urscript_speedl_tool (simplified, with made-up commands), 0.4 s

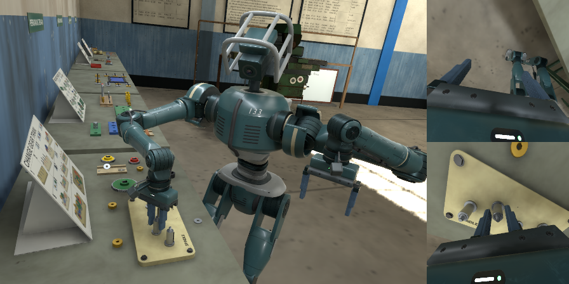R -115 556 773, 0 100 0, -86 0 51, 30. L 339 399 709, 1 100 1, -83 0 56, 110. Base. Camera 607, 3 34 94, 100 -10 0

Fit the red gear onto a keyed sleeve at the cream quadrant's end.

right: speedl(in_tool([-0.007, 0.008, -0.074, 0.00, 0.00, -0.02]), a=5)
right: rq_move(135)
left: speedl(in_tool([0.000, 0.000, 0.000, 0.00, 0.00, 0.00]), a=5)
left: rq_move(0)
set_base([0.000, 0.000, 0.000])
